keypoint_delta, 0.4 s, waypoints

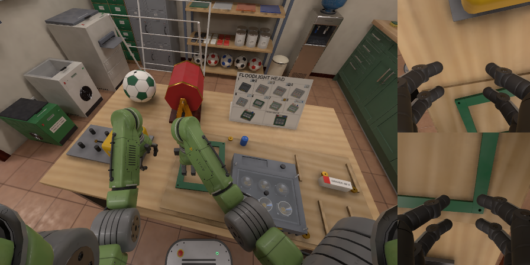R -35 644 319, 0 100 0, 0 0 -100, 34, tips 19 -25 147, 18 25 147, -18 24 147, -18 -24 147. L -227 640 351, 1 100 0, 42 0 91, 54, tips 19 35 146, 18 -35 147, -18 -35 146, -18 36 146. Base. Head 0 52. Camera 785, 1 79 62, 100 -1 0

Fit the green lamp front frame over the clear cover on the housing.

R507499498497500505497500496t500500500i500500500m500500500r500500500 L507498498495500497499500505t500500500i500500500m500500500r500500500 B500499499
